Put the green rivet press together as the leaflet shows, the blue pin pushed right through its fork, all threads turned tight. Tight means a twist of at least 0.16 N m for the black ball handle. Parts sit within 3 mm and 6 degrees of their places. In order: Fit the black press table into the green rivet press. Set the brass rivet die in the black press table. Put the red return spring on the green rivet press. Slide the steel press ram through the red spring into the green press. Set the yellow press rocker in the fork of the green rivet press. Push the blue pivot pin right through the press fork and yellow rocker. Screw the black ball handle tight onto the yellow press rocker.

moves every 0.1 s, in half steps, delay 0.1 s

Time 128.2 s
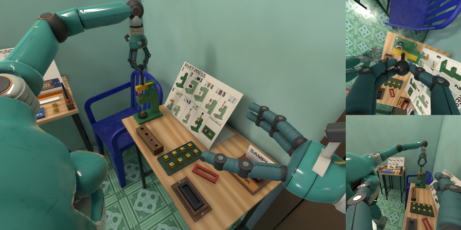C539 R526554306429507570570497572126t500425646i512574647m488574647e531606232 L463589450500600498575501566023t500520645i512479646m488479646e396539417

hold
hold
hold
hold
hold
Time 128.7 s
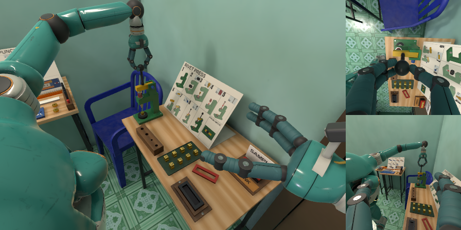C539 R526554306429507570570497572126t500425646i512574647m488574647e531606232 L463589450500600498586501551023t500520645i512479646m488479646e396539417

hold
L500496498
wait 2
Lt500482493i500515495m500514495
Lt500494498i500505499m500505499
Lt500501500i500499500m500499500
Lt500502500i500498500m500498500
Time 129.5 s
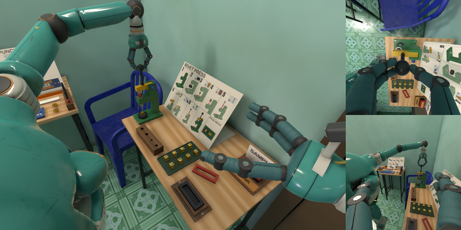C539 R526554306429507570570497572126t500425646i512574647m488574647e531606232 L463588449500600498586501551025t500521645i512479647m488479647e396539417

Lt500503500i500497500m500497500
L500500500t500503500i500497500m500497500
hold
hold
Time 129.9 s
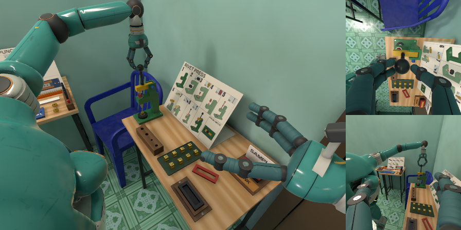C539 R526554306429507570570497572126t500425646i512574647m488574647e531606232 L463588449500600498586501551033t500524645i512475647m488475647e396539417

hold
Lt500502500
L500500500500494500500
L500500500500454500500t500502500
L498500500500410500500i500499500e495490497
L496500501500390500500m500499500
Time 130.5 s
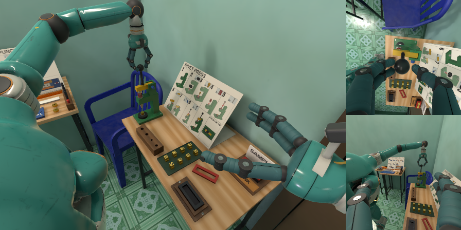C539 R526554306429507570570497572126t500425646i512574647m488574647e531606232 L463588449500600498577501563035t500527645i512474647m488474647e396539417

L498500500502386500500
L498500500502388500500
L498500500502388500500
L498500500500386500500e495492497
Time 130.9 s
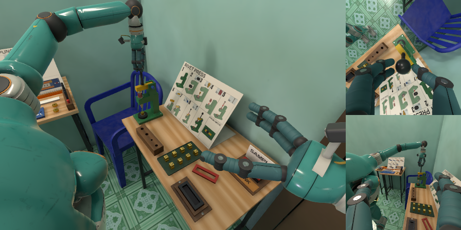C539 R526554306429507570570497572126t500425646i512574647m488574647e531606232 L463588450501600499504501600037t500527645i512473647m488473647e395538416

L498500500500386500500
L498498498502388500500
L500498498502388500500
L500500498500388500500e502492498
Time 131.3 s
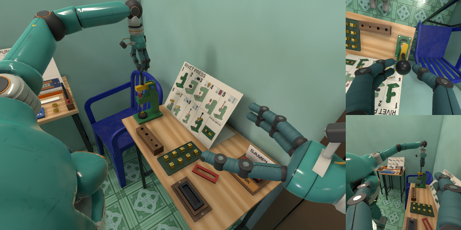C539 R526554306429507570570497572126t500425646i512574647m488574647e532606232 L462588449501600501427500568037t500527645i512473647m488473647e394537416

L500502498500388500500
L502500498502388500500
L500500498502388500500
L500500498502386500500
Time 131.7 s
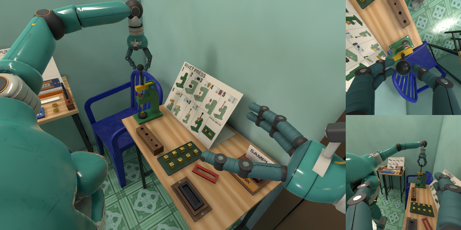C539 R526554306429507570570497572126t500425646i512574647m488574647e532606232 L462588449499600501401500490037t500527645i512473647m488473647e395536416

L502500498500386500500e505490497
L502500500500388500500
L504498499502388500500
L502502500502388500500
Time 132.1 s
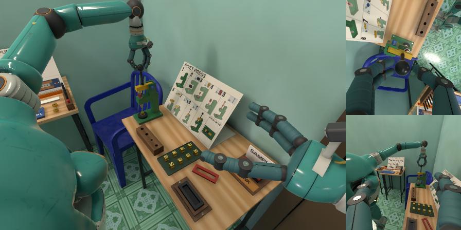C539 R526554306429507570570497572126t500425646i512574647m488574647e531606232 L463588449498600500443499418037t500527645i512473647m488473647e396535415

L502500500502386500500
L500500500500386500500e503492497
L502500500500388500500
L502500502502388500500
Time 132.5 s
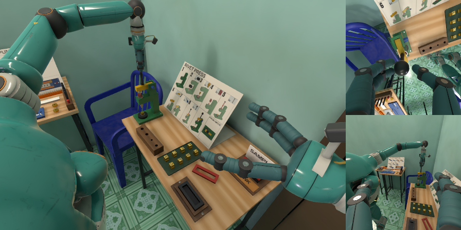C539 R526554306429507570570497572126t500425646i512574647m488574647e531606232 L463588449497600499525500403037t500527645i512473647m488473647e397534415

L500502502502396500500
L500500502502436500500
L500500500500478500500
L500500500500496500500
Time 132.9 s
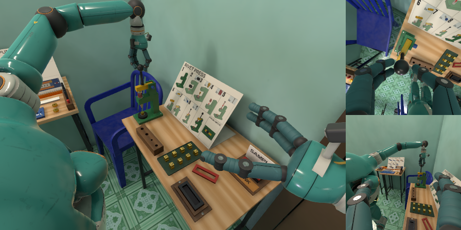C539 R526554306429507570570497572126t500425646i512574647m488574647e531606232 L463588449498600498581500442037t500527645i512473647m488473647e397534415

hold
Lt500497501i500505500m500505500
Lt500489501i500512500m500512500
Lt500494499i500505499m500505499
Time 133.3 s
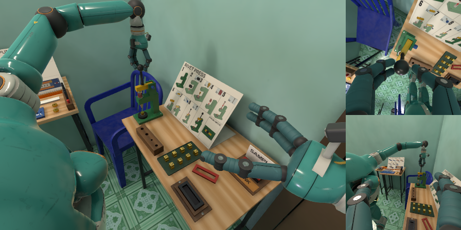C539 R526554306429507570570497572126t500425646i512574647m488574647e531606232 L463588449498600498583500444033t500526646i512475647m488475647e397534415

Lt500487495i500510497m500510497
L502500500t500480490i500515493m500516493
Lt500478489i500517493m500517493
L502498500500508500500t500476490i500520493m500520493
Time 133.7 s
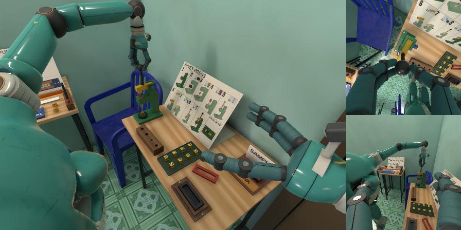C539 R526554306429507570570497572126t500425646i512574647m488574647e531606232 L463589449498600498583501444024t500521645i512480646m488479646e397534415

L500496498500548500500t500477490
L500496498498590498500e498496498
L500498498498608498500
L498498498500612500500
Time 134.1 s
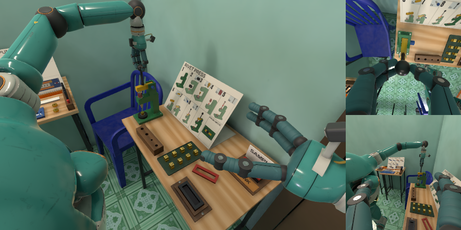C539 R526554306429507570570497572126t500425646i512574647m488574647e531606232 L463589449498600498549500413024t500520645i512480646m488480646e397534415

L498498498498612500500
L498498498498614500500
L498498498498614500500e494500499
L498498498498612500500
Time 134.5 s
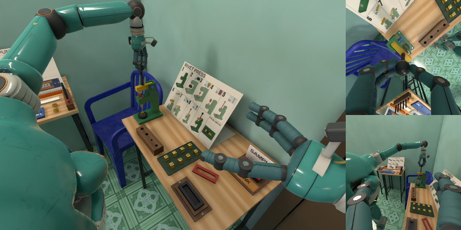C539 R526554306429507570570497572126t500425646i512574647m488574647e531606232 L463589449498600501466500406024t500520645i512480646m488480646e396535416

L498498500498612500500
L498498500498614500500
L498498500498614500500e496502501
L498498502498612500500
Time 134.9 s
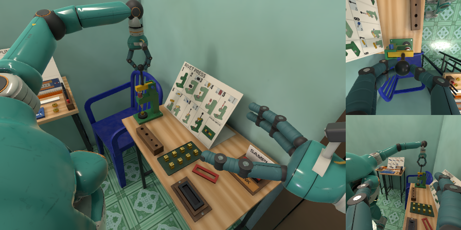C539 R526554306429507570570497572126t500425646i512574647m488574647e531606232 L463589449500600501407500464024t500520645i512480646m488480646e395536416

L498498502498612500500
L500498502498614502500e502500500
L500498502500614502500
L502498500500612500500
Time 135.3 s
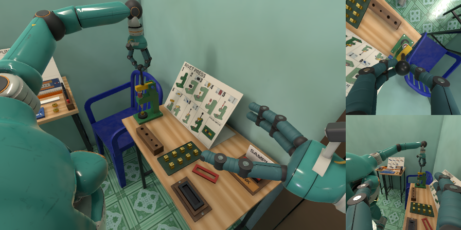C539 R526554306429507570570497572126t500425646i512574647m488574647e531606232 L463589450501600501412500547024t500520645i512480646m488480646e394537416

L500498500498612500500
L500498502498612502500
L502498502500614500500e506498501
L502498500500614500500
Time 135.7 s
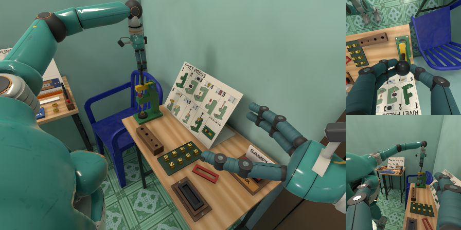C539 R526554306429507570570497572126t500425646i512574647m488574647e531606232 L463589450501600499478501597024t500520645i512480646m488480646e395538416

L502498500500612500500
L502498500500612500500
L504498499500614500500
L503498497500606500500e506500501
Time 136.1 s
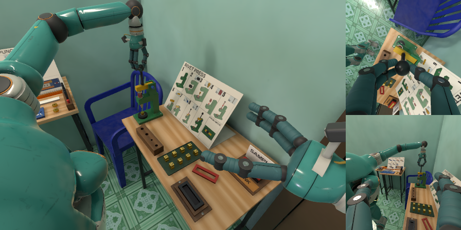C539 R526554306429507570570497572126t500425646i512574647m488574647e531606232 L463589450501600497559501581024t500520645i512480646m488480646e396539417

L502498498500566500500
hold
hold
hold
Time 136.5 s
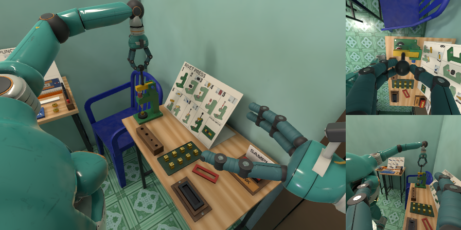C539 R526554306429507570570497572126t500425646i512574647m488574647e532606232 L463589449500600497586501551024t500520645i512480646m488480646e397539417

Lt500482493i500515495m500515495
Lt500494498i500505498m500505498
Lt500501500i500499500m500499500
Lt500502500i500498500m500498500
L500498500t500503500i500497500m500497500
Lt500503500i500496500m500496500
Lm500497500
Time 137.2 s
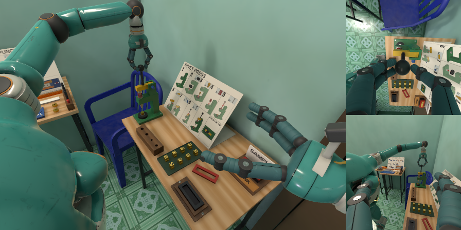C539 R526554306429507570570497572126t500425646i512574647m488574647e531606232 L463589449500600497586501552030t500524645i512477647m488477646e396539417

hold
L500500500500494500500t500501500m500499500
L498500500500454500500t500501500i500499500
L498500500502412500500t500502500
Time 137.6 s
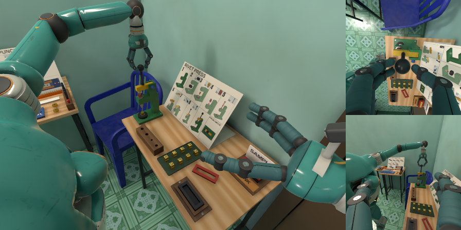C539 R526554306429507570570497572126t500425646i512574647m488574647e531606232 L463589449501600497582501557035t500526645i512474647m488474647e396539417

L498500502502392500500e493492497
L498500502500388500500
L498500500500390500500
L498500498500390500500
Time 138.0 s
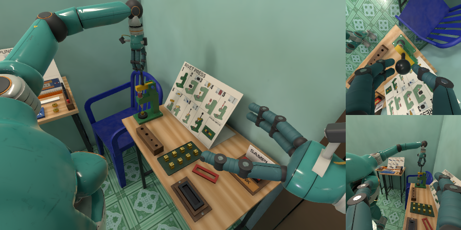C539 R526554306429507570570497572126t500425646i512574647m488574647e532606232 L463589450502600499516501599037t500528645i512474647m488474647e395538416

L498500498502388500500e495490497
L498500498502388500500
L498498498500388500500
L498502498500388500500
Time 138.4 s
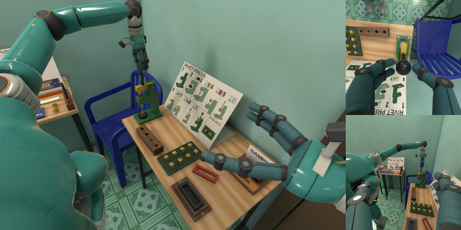C539 R526554306429507570570497572126t500425646i512574647m488574647e531606232 L462588449501600501436500577037t500528645i512474647m488474647e394537416

L500500498502388500500
L500500498502390500500e502490498
L502500498500390500500
L502498498500388500500
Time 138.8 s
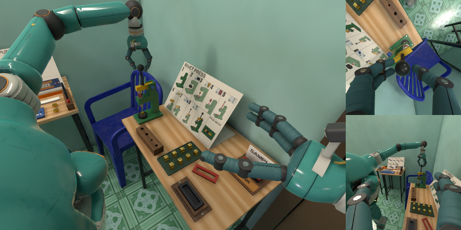C539 R526554306429507570570497572126t500425646i512574647m488574647e531606232 L462589449500600501400500503037t500528645i512474647m488474647e394536416

L500500498502388500500
L502500500502390500500
L502500500500390500500
L502500498500388500500e505490497
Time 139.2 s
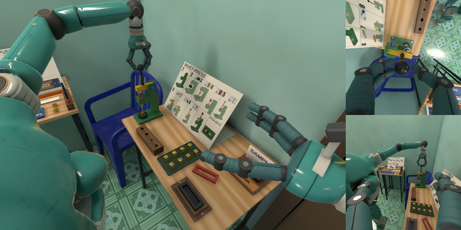C539 R526554306429507570570497572126t500425646i512574647m488574647e531606232 L463589449498600501431499427037t500528645i512474647m488474647e395536416

L502500498502388500500
L502498500502388500500
L502502502502388500500
L502500502502390500500
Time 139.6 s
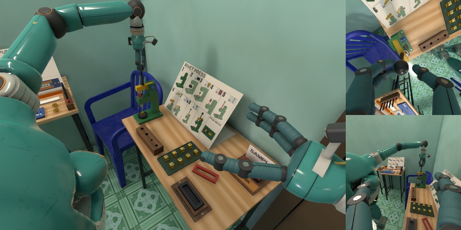C539 R526555306429507570570497572126t500425646i512574647m488574647e531606232 L463589449497600499509499400037t500528645i512474647m488474647e397534415

L502500502500390500500e503492497
L500500502500396500500
L500500500502434500500
L500500500
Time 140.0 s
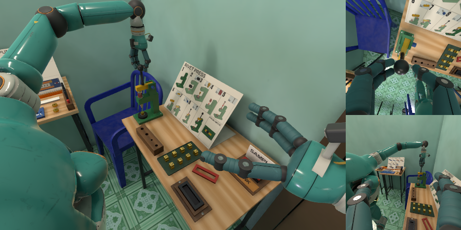C539 R526554306429507570570497572126t500425646i512574647m488574647e531606232 L463589449498600498576500436037t500528645i512474647m488474647e398534415

hold
L500500500
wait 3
L500502500
hold
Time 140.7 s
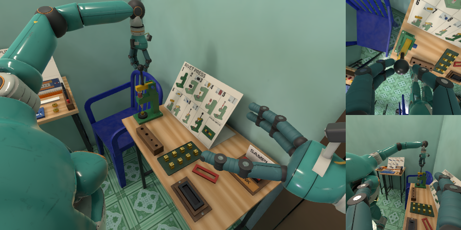C539 R526554306429507570570497572126t500425646i512574647m488574647e531606232 L463589449498600498579500438037t500528645i512474647m488474647e397534415

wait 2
Lt500492500i500509500m500508500
Lt500498500i500502500m500502500
Lt500491498i500507498m500507498
Lt500485494i500512496m500512496
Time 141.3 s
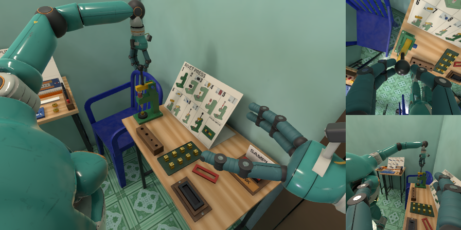C539 R526554306429507570570497572126t500425646i512574647m488574647e531606232 L463589449498600498579500438029t500523645i512477647m488478647e397534415

Lt500478490i500517493m500517493
Lt500480491m500516494
L500498500500524500500t500478491i500519493m500518494
L500498498498570500500
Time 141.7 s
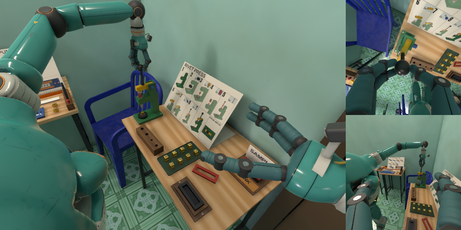C539 R526554306429507570570497572126t500425646i512574647m488574647e531606232 L463589449498600498579500438024t500520644i512479646m488480645e397534415

L498498498498600500500
L498498498500610500500
L500498498500612500500e494500499
L500498500498612500500
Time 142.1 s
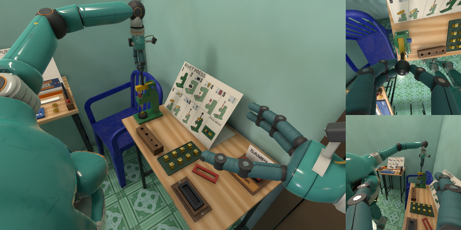C539 R526554306429507570570497572126t500425646i512574647m488574647e531606232 L463589449497600499524500403024t500520644i512479646m488480646e397535416

L498498500498612500500
L498498500498612500500e494500499
L498498500498612500500
L500498500498612498500
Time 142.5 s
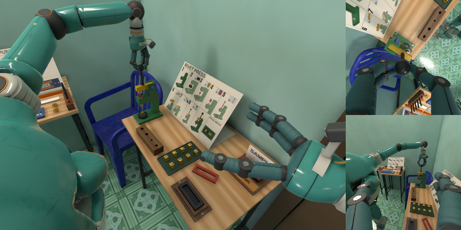C539 R526554306429507570570497572126t500425646i512574647m488574647e532606232 L462589449498600501443499418024t500520644i512479646m488480646e396535416

L498498500498610500500
L498498500500610500500e496500501
L500498500498612500500
L500498502498612500500
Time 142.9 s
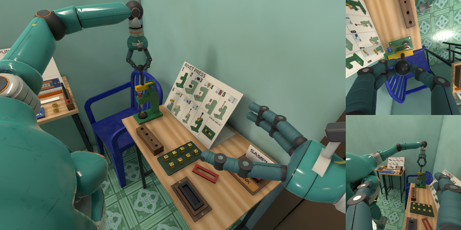C539 R526554306429507570570497572126t500425646i512574647m488574647e531606232 L462589449500600502401500487024t500520644i512479646m488480646e394536416

L500498502498612500500
L500498502498612500500e500500500
L502498500500610500500
L502498500500610500500
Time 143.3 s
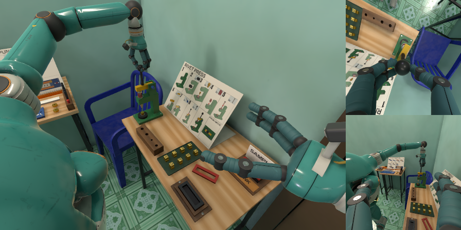C539 R526554306429507570570497572126t500425646i512574647m488574647e532606232 L462589450501600500425500567024t500520644i512479646m488480646e394537416

L502498500498612500500
L502498500498612500500
L502498500498612500500e504500499
L502498500498612500500
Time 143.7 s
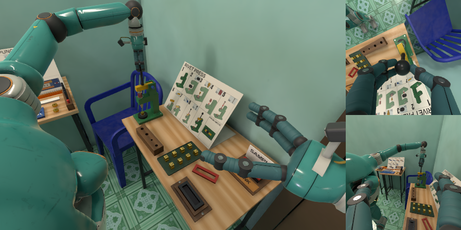C539 R526554306429507570570497572126t500425646i512574647m488574647e532606232 L463589450502600499500501600024t500520644i512479646m488480646e395538417

L502498500498612500500
L502500498500612500500
L502498498500586500500e502500500
L500498500500540500500
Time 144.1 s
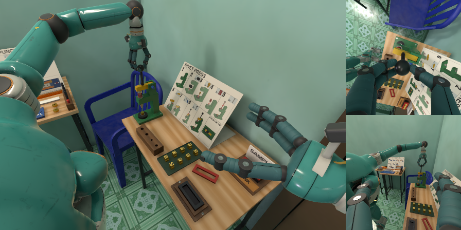C539 R526555306429507570570497572126t500425646i512574647m488574647e531606232 L463589450501600497575501566024t500520644i512479646m488480646e396539417

L500498500500510500500
hold
hold
Lt500489496i500510497m500509497
Lt500501500i500501500m500501500
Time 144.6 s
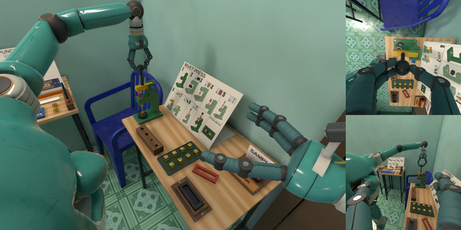C539 R526554306429507570570497572126t500425646i512574647m488574647e531606232 L463589450501600497586501551025t500521644i512479646m488480646e396539417

Lt500501500i500499500m500499500
Lt500502500i500497500m500497500
Lt500502500i500497500m500497500
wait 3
L500500500500476500500t500502500m500498500
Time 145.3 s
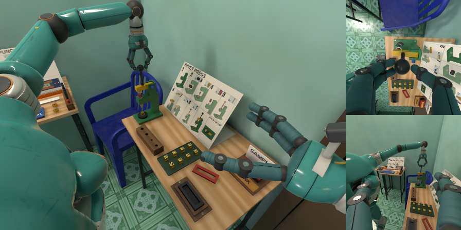C539 R526554306429507570570497572126t500425646i512574647m488574647e531606232 L463589449501600497586501551032t500524645i512475646m488476646e396539417

L500500500500432500500t500502501i500499500
L498500500500402500500t500502501
L497500503502392500500t500502501m500499500e496492499
L498500500502390500500
